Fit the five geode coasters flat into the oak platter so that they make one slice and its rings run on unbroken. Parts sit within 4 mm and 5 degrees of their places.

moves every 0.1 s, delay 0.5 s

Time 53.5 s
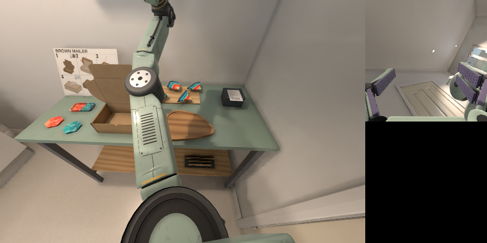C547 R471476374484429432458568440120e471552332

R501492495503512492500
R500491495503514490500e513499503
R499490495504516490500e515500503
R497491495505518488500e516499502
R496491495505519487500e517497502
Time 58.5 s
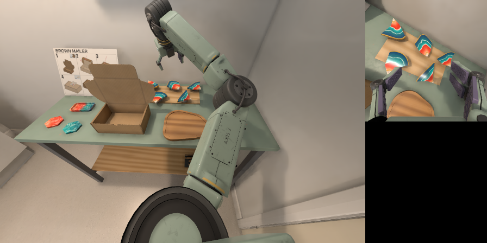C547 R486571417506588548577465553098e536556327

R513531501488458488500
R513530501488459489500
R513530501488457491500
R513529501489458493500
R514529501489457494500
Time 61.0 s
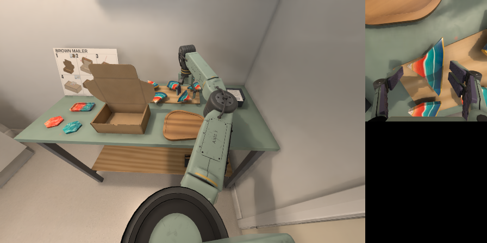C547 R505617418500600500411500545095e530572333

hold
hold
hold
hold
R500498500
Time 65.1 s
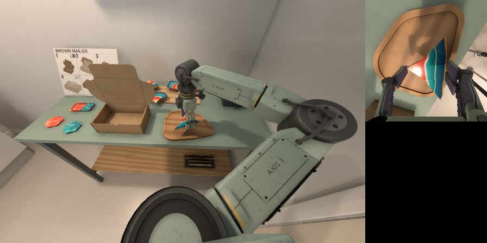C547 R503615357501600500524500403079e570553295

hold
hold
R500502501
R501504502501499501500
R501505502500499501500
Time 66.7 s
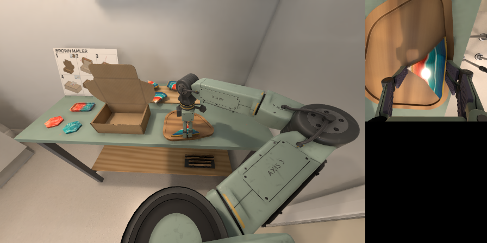C547 R504623354500600499508499400079e571555295

R500494500
R500491500
R500489500
R500484503500501500506
R500473509500503500500
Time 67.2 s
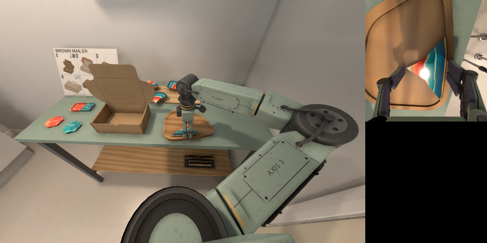C547 R503623354500600499508499400088e571556295

R499465521500507500513
R498463538500514500500e480486521
R497467553500519500508
R497480561500522500500
R497492563500523499507
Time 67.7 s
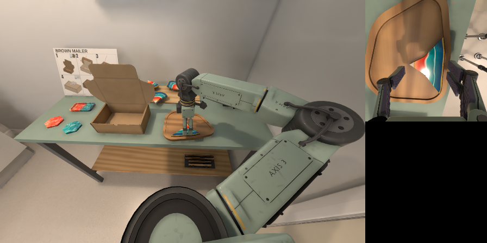C547 R503613357500600499505499400096e569552295

R497499565501524499500
R497505563502523499500
R498515556502520499500
R499520543502516499500
R500518528502511499500
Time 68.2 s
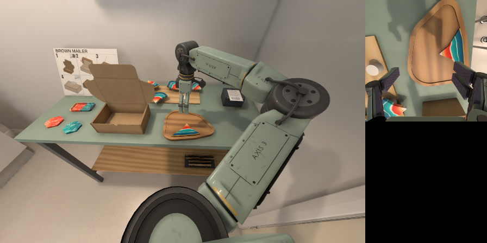C547 R502602383499600498473498404110e555547310

R500512514
R500506505501501500500
hold
hold
hold
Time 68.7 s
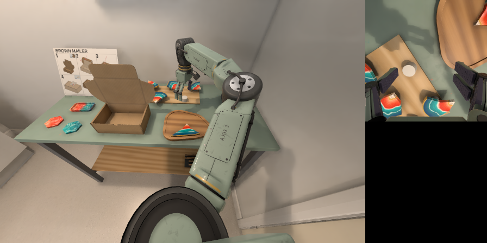C547 R501608409500600499442499418111e537553326

B502501500
B510503500
B523507500
B538511500
B549514500
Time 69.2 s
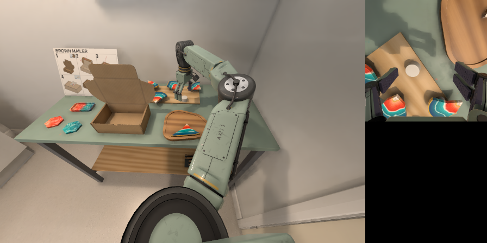C547 R501609409500600499442499418111e536554327

B556516500
B559517500
R500501500 B559517499
B554515499
B546513500
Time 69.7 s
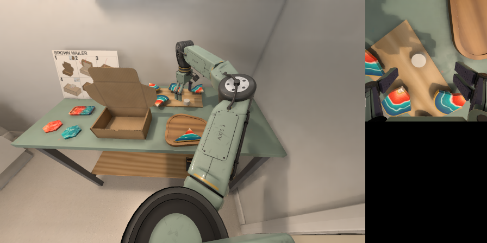C547 R501609409500600499442499418111e536554327

B535510500
B522506500
hold
hold
hold
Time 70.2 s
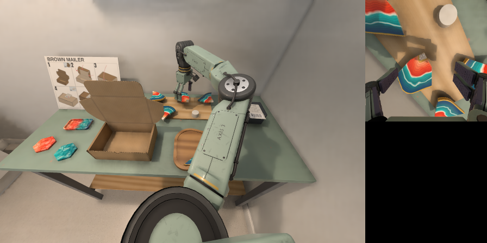C547 R501610409500600499442499418111e537554324

hold
hold
hold
R500500500
R500503502
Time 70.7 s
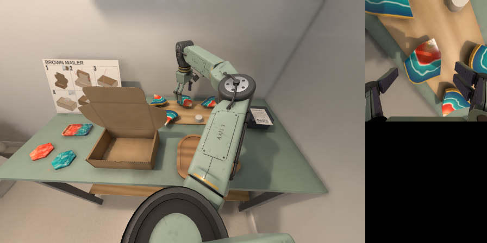C547 R501609409500600499442499418111e536554327

R500506504500499500500
R499509505
R499511505501498500500
R499514505
R500515505
R499514503
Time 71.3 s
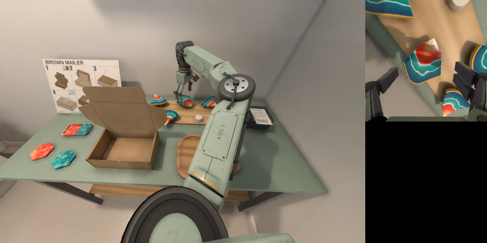C547 R501611410500600499443499418111e536555327

R500509501
R500505500
R501502500500500500477
R500501500
hold
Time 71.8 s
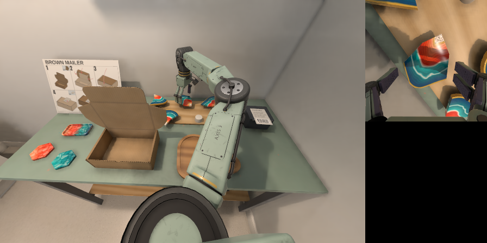C547 R501617412500600500444500417111e535558329

hold
hold
hold
hold
R500498500500500500491
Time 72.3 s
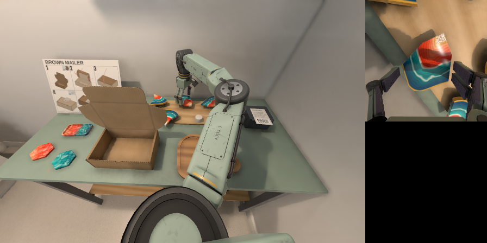C547 R501619413500600500444500417095e535559329

R500496500
R500492500
R500489499500499500500
R501484497500497500500
R503480494500493500500
R507485485500483500500
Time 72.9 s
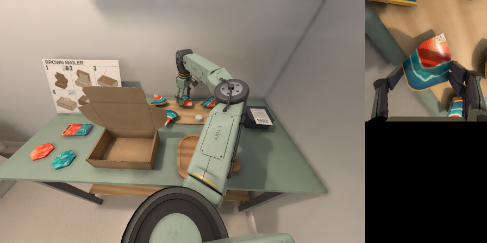C547 R501618413500600500444500417094e535559329

R510494475500473500500
R514499468500464500500
R516499463499458500500
R517499460499455500500
R516500460499456500500
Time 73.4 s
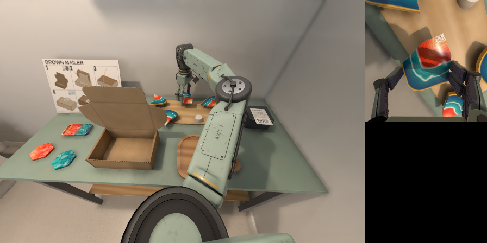C547 R502611411500600500451500413094e538555326

R517501460499456500500
R517500460499455500500
R516500461499456500500
R517500460499455500500e527511469
R517500459499455500500
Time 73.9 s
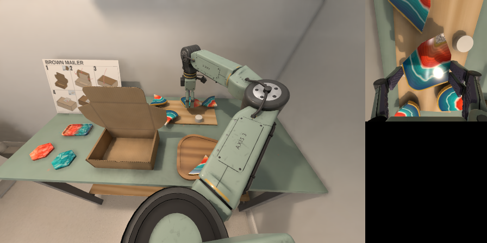C547 R510610392500600501519501402094e556553312

R517500459499455500500
R517501460499455500500
R517501461498456499500
R517500461499456500500
R517500459499455500500
